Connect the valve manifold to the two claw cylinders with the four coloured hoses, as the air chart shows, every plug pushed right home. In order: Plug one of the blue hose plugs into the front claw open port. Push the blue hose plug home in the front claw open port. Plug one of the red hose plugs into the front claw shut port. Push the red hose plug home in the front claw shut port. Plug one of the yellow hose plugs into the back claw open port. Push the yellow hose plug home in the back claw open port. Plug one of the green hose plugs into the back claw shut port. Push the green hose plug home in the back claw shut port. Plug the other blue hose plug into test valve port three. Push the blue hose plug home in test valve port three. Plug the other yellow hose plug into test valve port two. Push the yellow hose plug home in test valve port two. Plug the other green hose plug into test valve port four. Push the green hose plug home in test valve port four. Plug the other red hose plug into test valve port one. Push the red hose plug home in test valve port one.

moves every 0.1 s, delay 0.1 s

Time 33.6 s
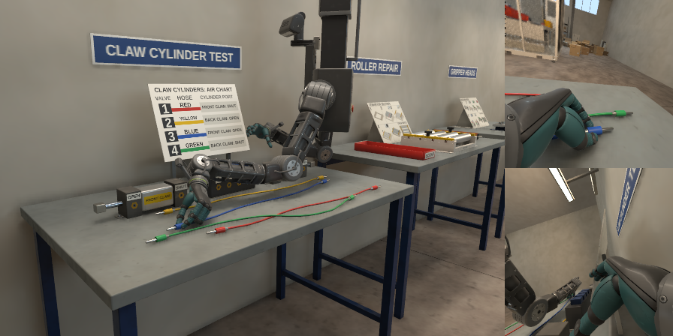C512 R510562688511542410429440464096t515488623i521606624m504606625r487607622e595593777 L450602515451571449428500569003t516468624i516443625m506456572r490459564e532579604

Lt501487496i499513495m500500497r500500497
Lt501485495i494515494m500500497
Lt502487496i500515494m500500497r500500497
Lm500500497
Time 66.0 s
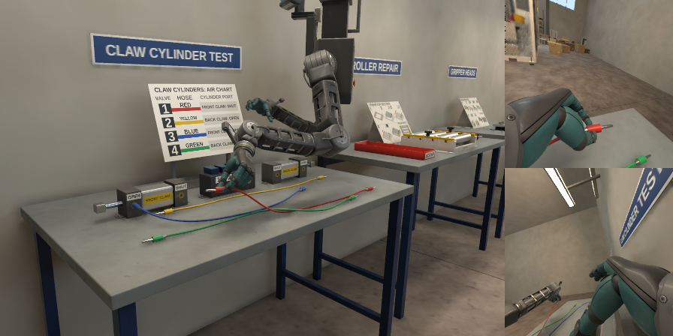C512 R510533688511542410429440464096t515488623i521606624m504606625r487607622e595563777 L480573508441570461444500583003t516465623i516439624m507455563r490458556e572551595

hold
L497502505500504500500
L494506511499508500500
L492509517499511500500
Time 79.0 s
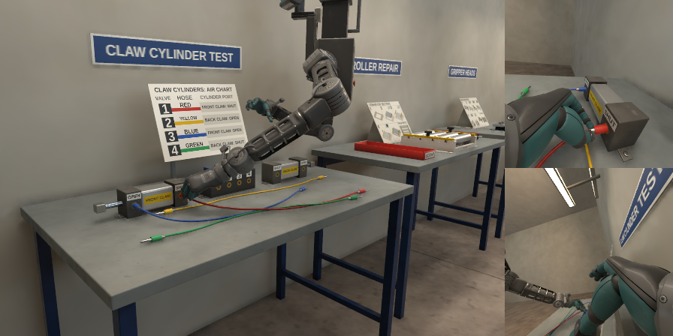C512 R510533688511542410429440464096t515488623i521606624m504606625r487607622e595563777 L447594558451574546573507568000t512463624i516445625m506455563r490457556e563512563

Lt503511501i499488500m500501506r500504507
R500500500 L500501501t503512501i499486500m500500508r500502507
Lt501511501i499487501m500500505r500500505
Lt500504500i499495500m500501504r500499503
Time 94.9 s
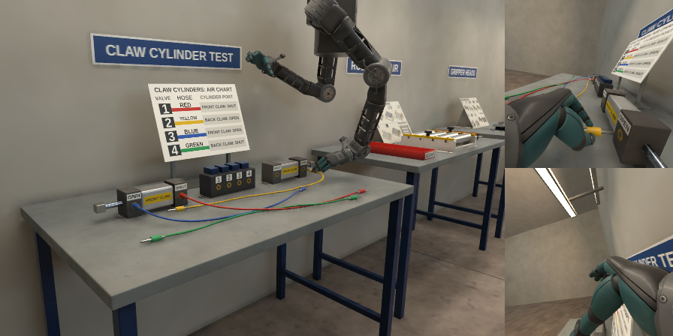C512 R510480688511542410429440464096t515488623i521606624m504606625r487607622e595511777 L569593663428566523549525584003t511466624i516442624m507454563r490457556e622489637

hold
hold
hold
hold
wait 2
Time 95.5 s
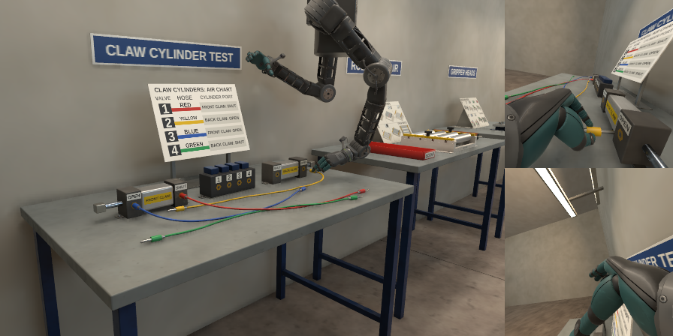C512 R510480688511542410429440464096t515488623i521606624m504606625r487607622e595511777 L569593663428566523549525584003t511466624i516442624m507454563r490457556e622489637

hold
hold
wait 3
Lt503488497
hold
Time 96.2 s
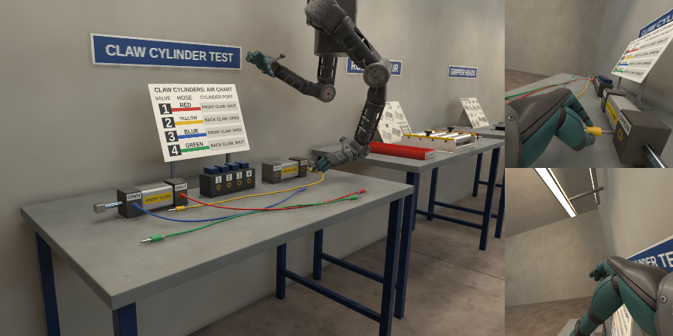C512 R510480688511542410429440464096t515488623i521606624m504606625r487607622e595511777 L569593663428566523549525584003t511466624i516442624m507454563r490457556e622489637

hold
hold
hold
hold
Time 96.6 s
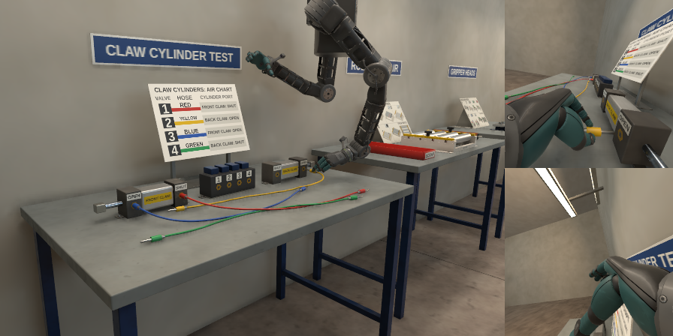C512 R510480688511542410429440464096t515488623i521606624m504606625r487607622e595511777 L569593663428566523549525584004t511467624i516442624m507454563r490457556e622489637

hold
hold
hold
hold
hold
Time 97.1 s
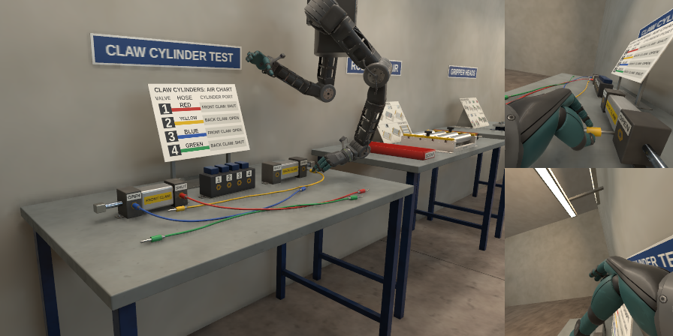C512 R510480688511542410429440464096t515488623i521606624m504606625r487607622e595511777 L569593663428566523549525584004t511467624i516442624m507454563r490457556e622489637

hold
hold
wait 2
Lt503487496
hold
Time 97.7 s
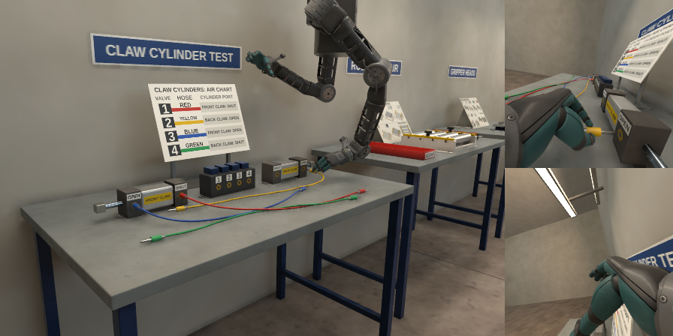C512 R510480688511542410429440464096t515488623i521606624m504606625r487607622e595511777 L569593663428566523549525584004t510467624i516442624m507454563r490457556e622489637

hold
hold
hold
hold
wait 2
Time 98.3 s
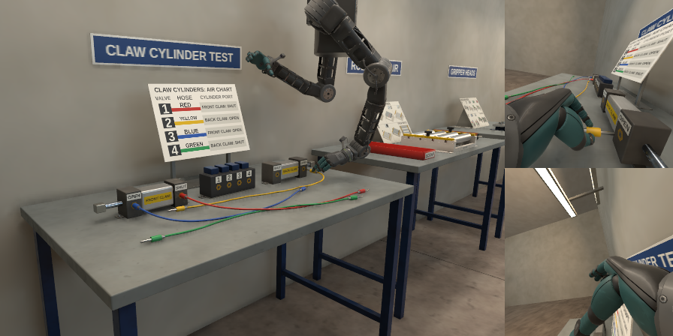C512 R510480688511542410429440464096t515488623i521606624m504606625r487607622e595511777 L569593663428566523549525584003t510466624i516442624m507454563r490457556e622489637

hold
hold
hold
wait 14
L499498502498499498500
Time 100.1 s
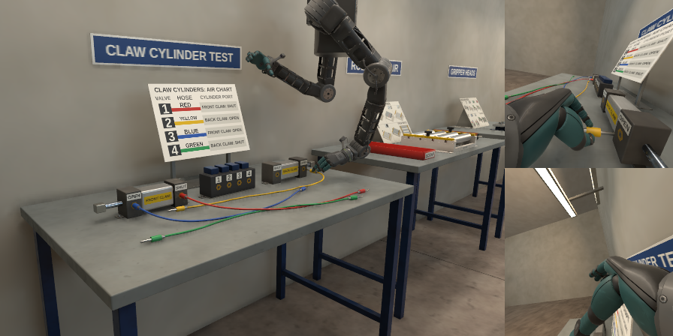C512 R510480688511542410429440464096t515488623i521606624m504606625r487607622e595511777 L569593663428566523549525584003t510466624i516442624m507454563r490457556e622489637

L498497504496497497500e503497504
L497498505497497497500e500499502
L496499505499499499500e498501500
L496500504e497502499
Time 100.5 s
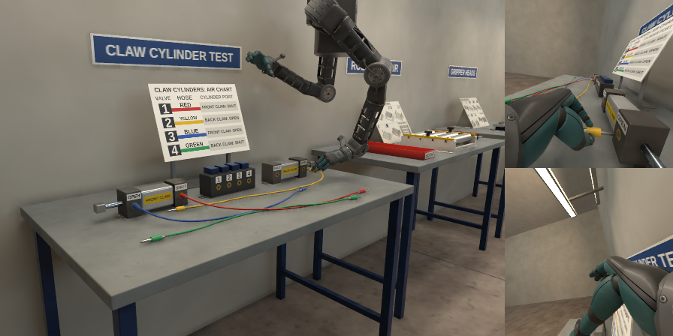C512 R510480688511542410429440464096t515488623i521606624m504606625r487607622e595511777 L569592664430569518547526584003t509466624i516442624m507454563r490457556e622489637

L496500504e497503499
L496500504e497503498
L497500503e498503498
hold
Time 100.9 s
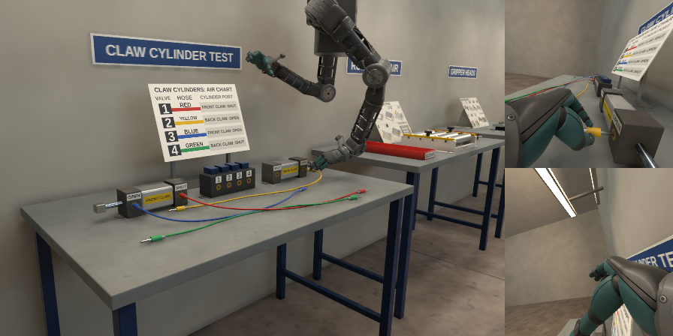C512 R510480688511542410429440464096t515488623i521606624m504606625r487607622e595511777 L567592666430569518547526584003t509466624i516442624m507454563r490457556e621490637

hold
hold
hold
hold
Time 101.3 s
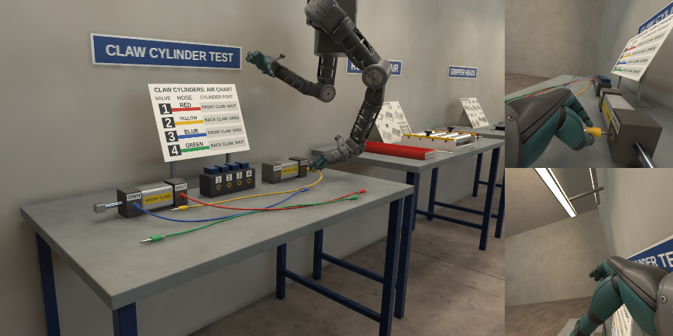C512 R510480688511542410429440464096t515488623i521606624m504606625r487607622e595511777 L566592666430569518547526584003t509466624i516442624m507454563r490457556e621490637

L498500502t505486496i502512496
L496500504e496503498
L494501505e494505497
L494501504e494505497
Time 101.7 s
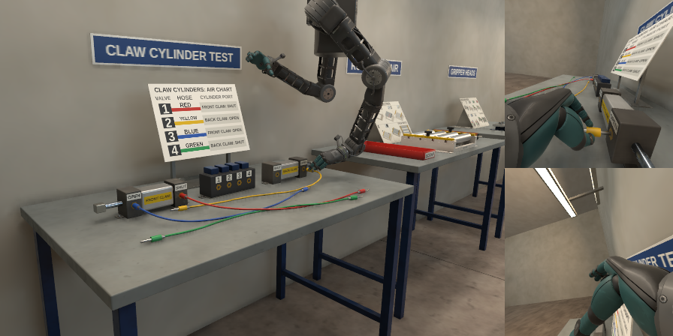C512 R510480688511542410429440464096t515488623i521606624m504606625r487607622e595511777 L566592667430569518547526584003t510466624i516442625m507454563r490457556e620491636

L495500505t506483494i503516493e495504498
L495499507t507480493i503520492e496503498
L495499507t508478492i504523490e496504498
L495499507t508475490i505526488e495504497
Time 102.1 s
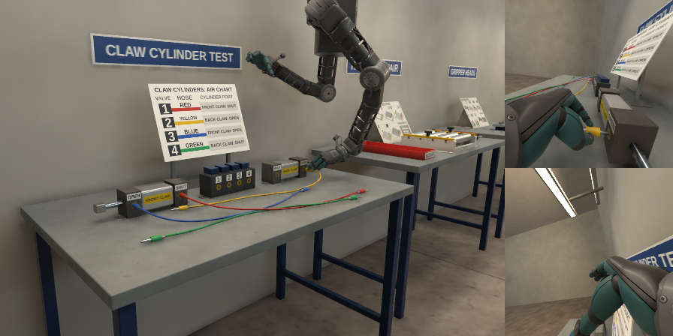C512 R510481688511542410429440464096t515488623i521606624m504606625r487607622e595511777 L565592668430569517547527584002t509465623i516442625m507454563r490457556e618493635

L495500506t509472488i506528485e495504497
Lt509470486i506529484e496503497
hold
Li506528485
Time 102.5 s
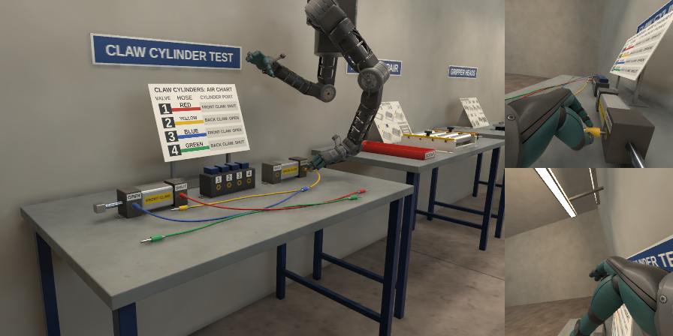C512 R510481688511542410429440464096t515488623i521606624m504606625r487607622e595511777 L564592669430569518547527584001t509465623i516443624m507454563r490457556e617494634

hold
hold
L499501501t506485495i503515494
L500501500t501500500i501500500e497502496
Lt500502500i500498500e497502495
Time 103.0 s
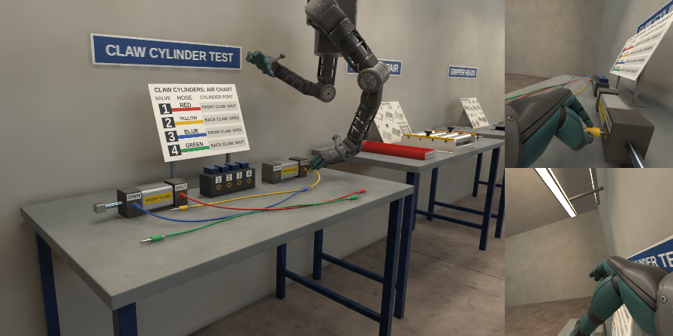C512 R510481688511542410429440464096t515488623i521606624m504606625r487607622e595511777 L564592669430569518547526584002t509465623i517442624m507454563r490457556e616494633

L500500500500501500500t500503500i499497500
L501500498500506500500i499498500e496501486
L504501494500511500500
L504501491500514500500i500499500
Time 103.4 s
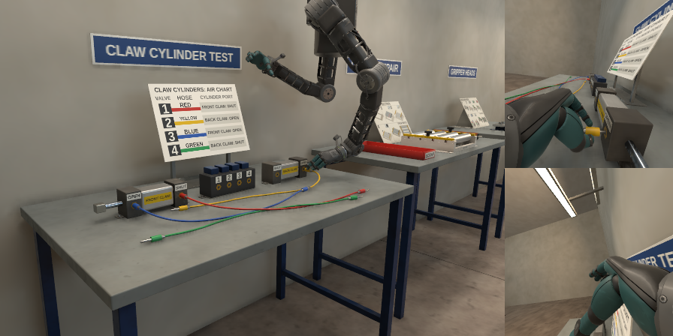C512 R510480688511542410429440464096t515488623i521606624m504606625r487607622e595511777 L565592668431569522552526581006t508468623i516439625m507454563r490457556e615494630

L505501493500515500500i500501500
L505501494500515500500
L504501494500513500500t502502500i499500500m500500502r500501503
L503501496500508500500
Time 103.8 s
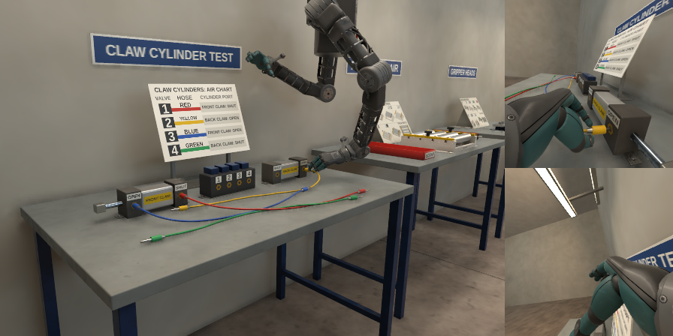C512 R510480688511542410429440464096t515488623i521606624m504606625r487607622e595511777 L567593666437569536568527568006t509468623i516439625m507454563r490457556e614493620

Lt503502501i500498500m500499503r500502505
Lt504501501i500498500m500501504r500501505
L500500500t504497501i500502501m500502510r500502507
Lt503495501i500502501r500501505
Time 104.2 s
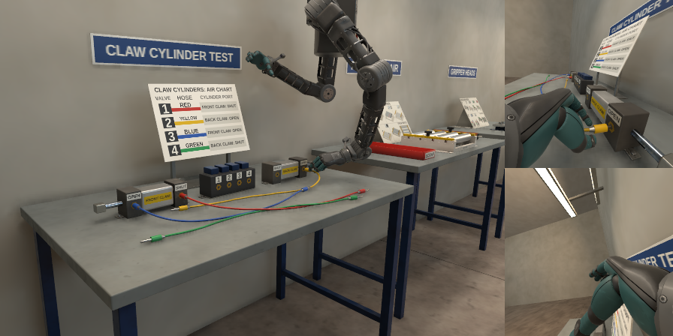C512 R510480688511542410429440464096t515488623i521606624m504606625r487607622e595511777 L568593665439569539571527565009t513470624i516437625m507455567r490459562e613493616

Li500503500
Lt501495500i501506500
Lt500494500
Li500505500
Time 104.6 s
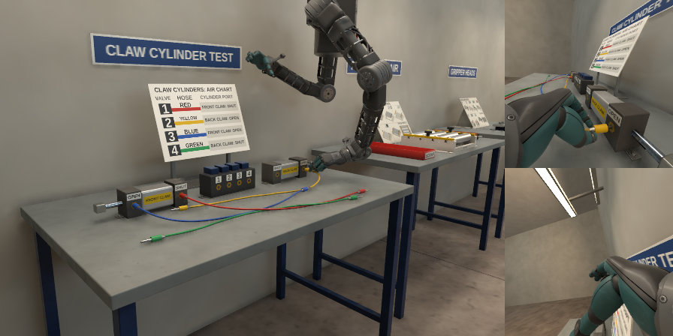C512 R510480688511542410429440464096t515488623i521606624m504606625r487607622e595511777 L567593665439569539571527565000t515463625i516442626m507456575r490460566e613493616

Lt500497500i499500500
Lt501490497i502512497m500500499r500500499
Lt502482493i504521492m500500497r500500497
Lt503476489i505527488
Lt503476489i503526488m500500497r500500497
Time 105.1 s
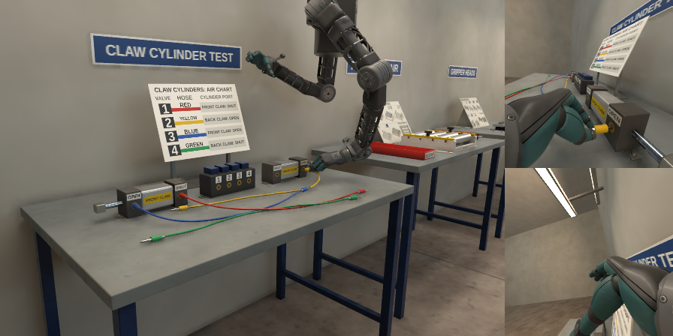C512 R510480688511542410429440464096t515488623i521606624m504606625r487607622e595511777 L568593665439569539571527565000t515461625i520445626m507456573r490460564e613493616

L498500503t501482493i500519492m500500497r500500497
L497500504t501488496i501513495m500500497
L496500505t502492498i501509497m500500497r500499498
L494500507
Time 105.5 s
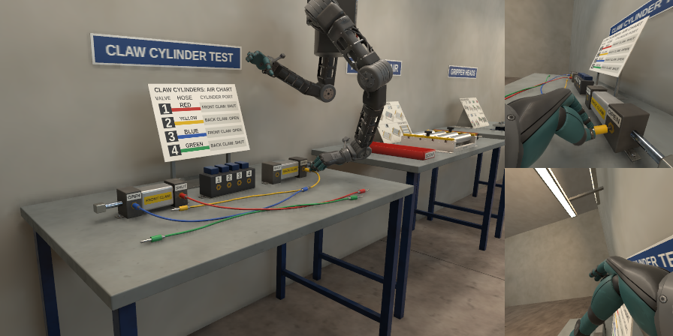C512 R510481688511542410429440464096t515488623i521606624m504606625r487607622e595511777 L567593665438569539571527565000t513461624i516445626m507456569r490460561e613493616

L493500508
L492500509m500500501r500500501
L492500509
hold
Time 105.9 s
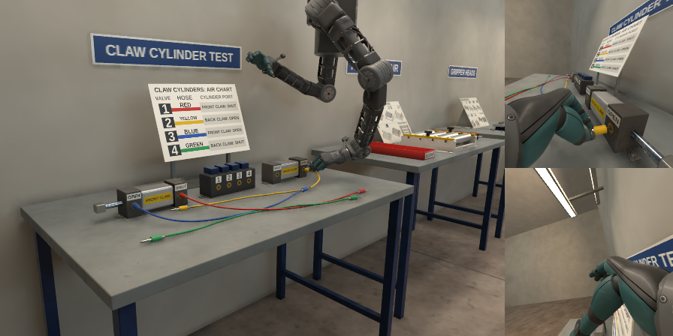C512 R510481688511541410429440464096t515488623i521606624m504606625r487607622e595511777 L567593666439569538571527565000t513461625i516445626m507456568r490459560e613493617

hold
L492500511
L491499514
L489499515
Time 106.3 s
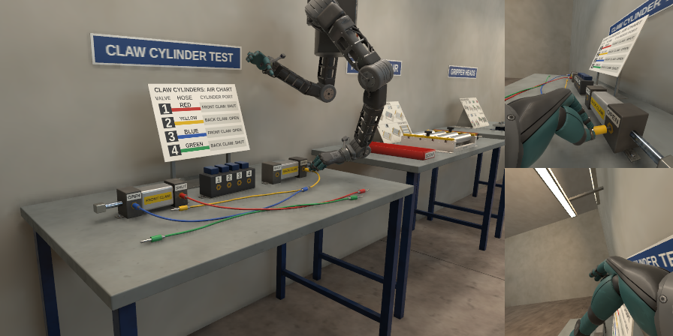C512 R510481687511541410429440464096t515488623i521606624m504606625r487607622e595511777 L567592666439570538571527565000t513461625i516445626m507456569r490459561e613493617

L488500516
L487500517
L487500516
L491501512
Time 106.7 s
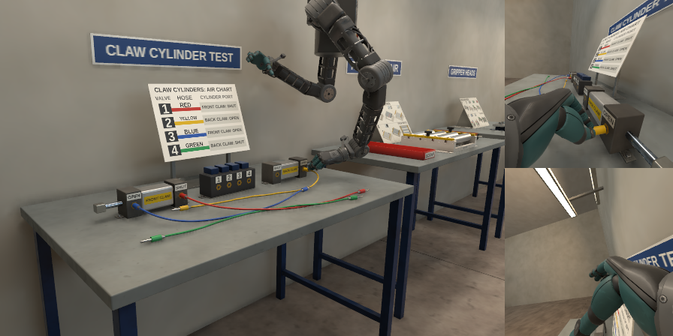C512 R510481688511541410429440464096t515488623i521606624m504606625r487607622e595511777 L565592668439569538571527565000t514459624i516445626m507456569r490459561e613493618

hold
hold
L496502504
L499503499m500500501r500500501
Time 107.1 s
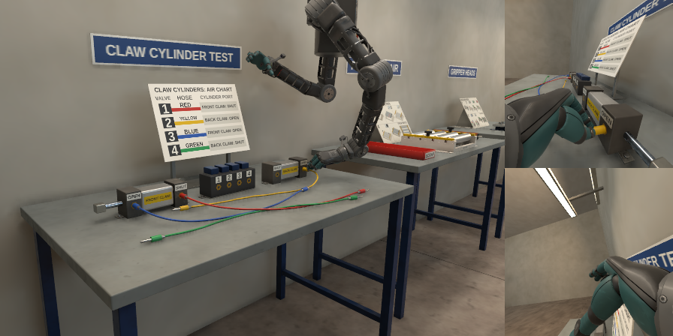C512 R510481687511541410429440464096t515488623i521606624m504606625r487607622e595511777 L565592668439569538571527565000t515458624i516445626m507456569r490459561e613493618

L500503498501501500500t501500499i501504498m500500502r500500502
Lt500509500i500493500m500500504r500501504
Lt499515500i499487500m499500504r500501504
Lt499515500i499486500
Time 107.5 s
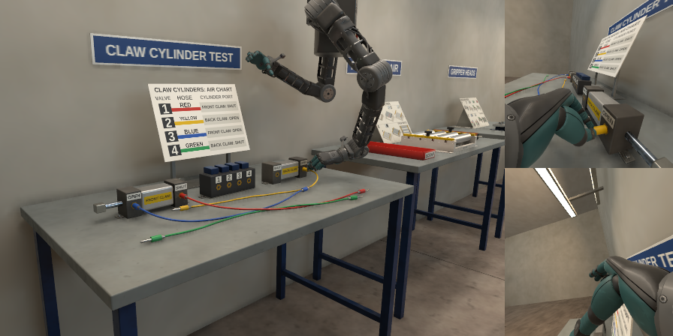C512 R510480688511542410429440464096t515488623i521606624m504606625r487607622e595511777 L565593668439569539571526565000t516463624i517443625m507456572r490460564e613493617

Li498490500m500500502
Lt500503500i499496500
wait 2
Li500501500
hold
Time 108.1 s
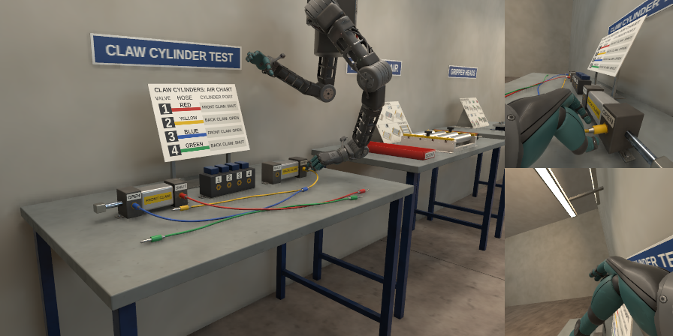C512 R510480688511542410429440464096t515488623i521606624m504606625r487607622e595511777 L565593668439569539571526565016t515475624i515432625m507456574r490460566e613493617

hold
L501497498501503501500
L503493495502507502500
L505490490502511503500
L506488487502514504500
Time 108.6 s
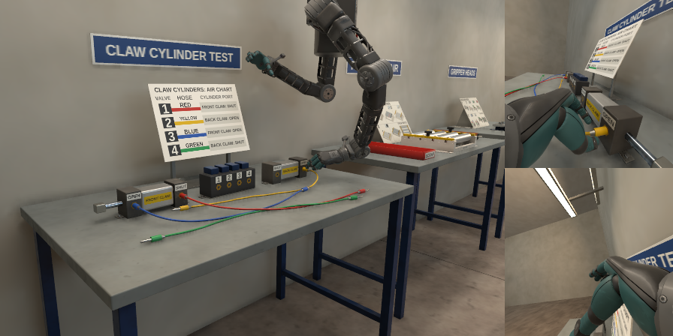C512 R510480688511542410429440464096t515488623i521606624m504606625r487607622e595511777 L566591667440567545575527560016t515475624i515432625m507456574r490460566e612492614

L506488483503516505500
L507488479504517505500
L507489475503518505500e478491464
L507491473503518504500
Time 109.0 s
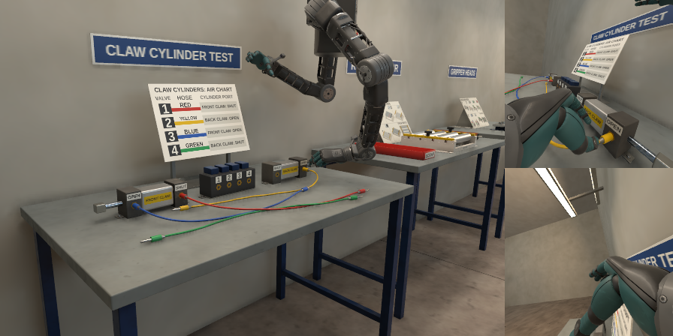C512 R510480688511542410429440464096t515488623i521606624m504606625r487607622e595511777 L570585658450560562587530540016t515475624i515432625m507456574r490460566e605487597

L506492471502518504500
L507493469502518503500
L507495466501518503500
L507496465501518502500
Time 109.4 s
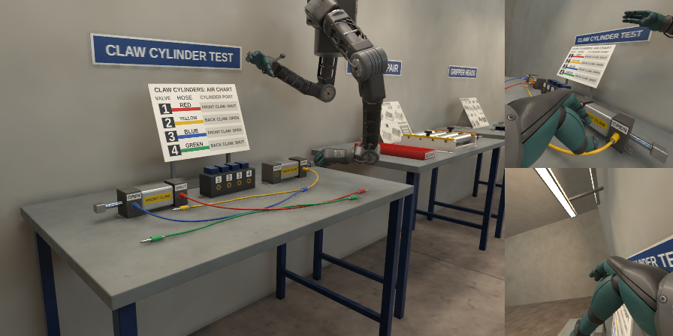C512 R510480688511542410429440464096t515488623i521606624m504606625r487607622e595511777 L573582647464557574592533519016t515475624i515432625m507456574r490460566e598484587

L507497464501518502500
L506499463500518501500
L506500462499518501500
L506501461499518501500
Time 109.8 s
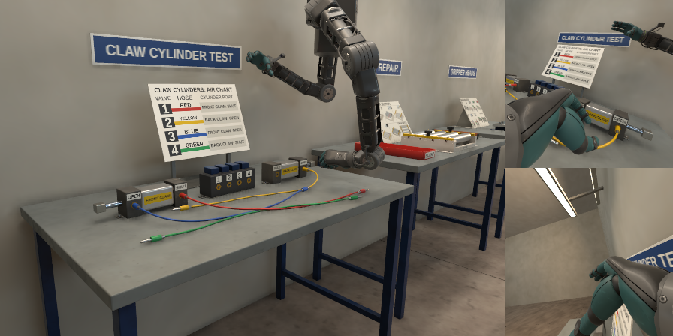C512 R510480688511542410429440464096t515488623i521606624m504606625r487607622e595511777 L577581631484556581593535494016t515475624i515432625m507456574r490460566e589480579

L506502461498519500500
L506503462498518499500
L506504463497518499500
L506506464496518498500
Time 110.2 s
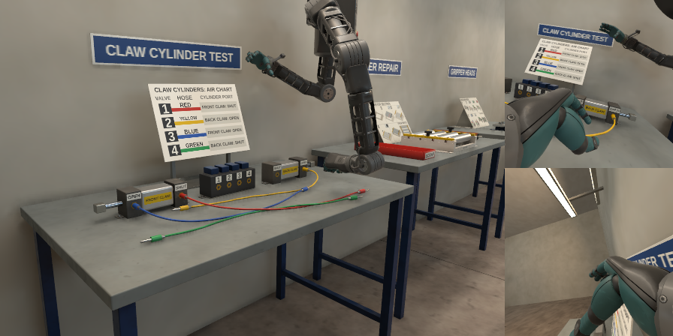C512 R510480688511542410429440464096t515488623i521606624m504606625r487607622e595511777 L580582614506558581588535468016t515475624i515432625m507456574r490460566e581479576

L504507465495518498500
L504507466495517498500
L504508468494517497500
L504510471493517496500
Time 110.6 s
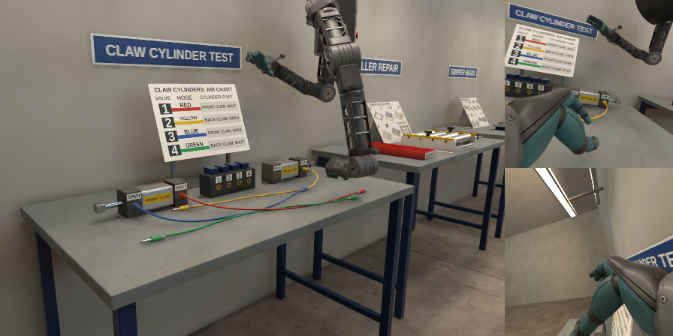C512 R510480688511542410429440464096t515488623i521606624m504606625r487607622e595511777 L583585599528563572578529444016t515475624i515432625m507456574r490460566e575482576

L504511475492516496500
L503511479492516496500
L502512482491515496500
L501513485490515496500
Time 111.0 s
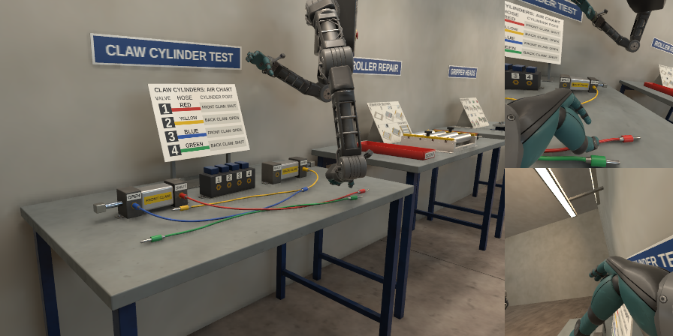C512 R510480688511542410429440464096t515488623i521606624m504606625r487607622e595511777 L585590587549569553561516423016t515475624i515432625m507456574r490460566e568484578

L501511490490513496500
L500510495492510496500
L500508498494507497500
L500505500495505498500
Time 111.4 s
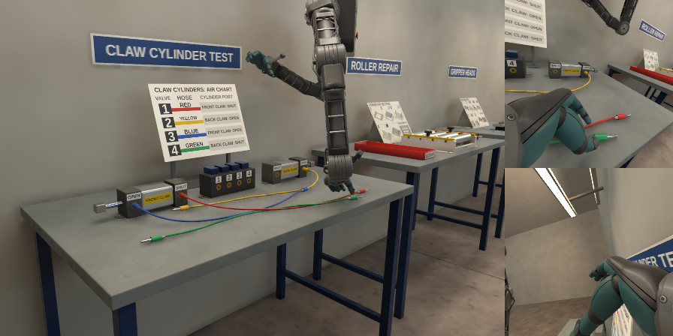C512 R510480688511542410429440464096t515488623i521606624m504606625r487607622e595511777 L586594583560571537550504413016t515475624i515432625m507456574r490460566e564482576

L500502500497503499500
hold
hold
hold
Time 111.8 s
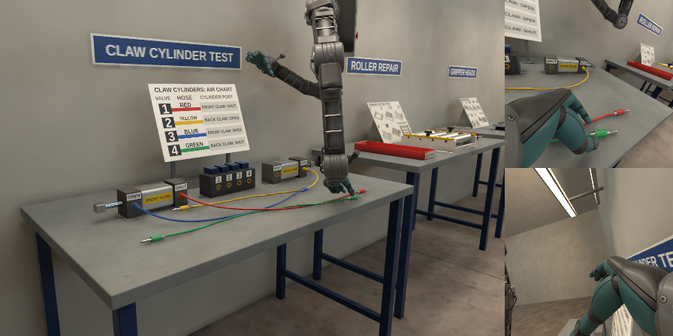C512 R510480688511542410429440464096t515488623i521606624m504606625r487607622e595511777 L586595583562571533546500411016t515475624i515432625m507456574r490460566e562481575

hold
L505504506500503500500
L511509511500506500500
L511513511
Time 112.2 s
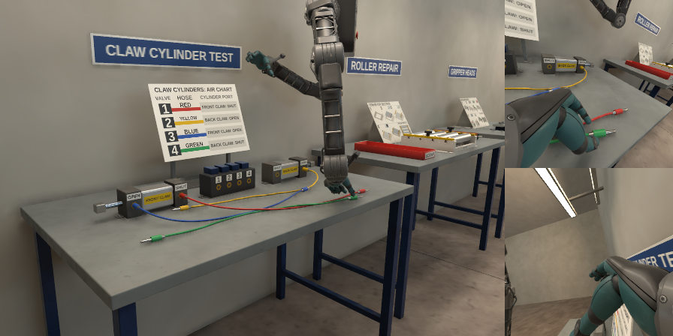C512 R510480688511542410429440464096t515488623i521606624m504606625r487607622e595511777 L587596584563571531544500410016t515475624i515432625m507456574r490460566e562481575

L509514505
L505512502
L502508501
L500505500
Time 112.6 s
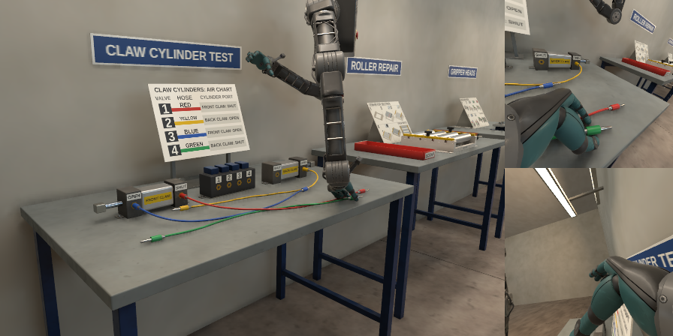C512 R510480688511542410429440464096t515488623i521606624m504606625r487607622e595511777 L591601587564571530542501409015t516475624i515432625m507456574r490460566e564487581

L500504500t498500500
hold
Lt497501501
Lt497497500i499504500
L500501501t498496500
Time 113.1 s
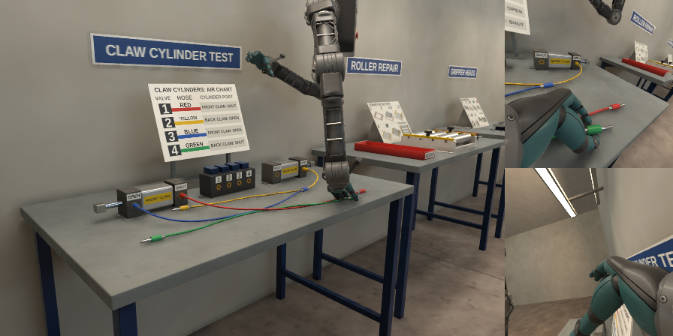C512 R510481688511542410429440464096t515488623i521606624m504606625r487607622e595511777 L591601586564571530542501409015t517473624i516432626m507456574r490460566e564489582

L500499501t498495500i499505500
L501499500499500500500i499506500
Lt499496500i500506500
L500500500t499496500i501507500
